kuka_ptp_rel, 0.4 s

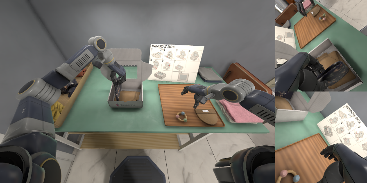R joints 87 91 -93 116 79 -49 10, 444 -306 135, 5 -6 -100, 93 36 3, 88, tips 15 -5 125, 21 98 126, 4 99 125, -12 99 121, -27 96 106. L joints 28 85 -70 64 95 -93 -53, 550 129 173, 0 25 -97, 1 97 25, 17, tips 15 -27 125, 21 -59 126, 5 -59 125, -12 -60 121, -27 -57 109. Torso joints 508. Base. Head 0 49. Camera 112 0 587, 66 0 -75, 0 -100 0

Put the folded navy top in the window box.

R: PTP_REL {A1 14.25, A2 -1.73, A3 -1.07, A4 -2.89, A5 3.69, A6 1.12, A7 -4.86}
R: GRIP(87.5)
L: PTP_REL {A1 -6.65, A2 -1.39, A3 -3.51, A4 -1.16, A5 -5.73, A6 1.77, A7 4.24}
L: GRIP(2.5)
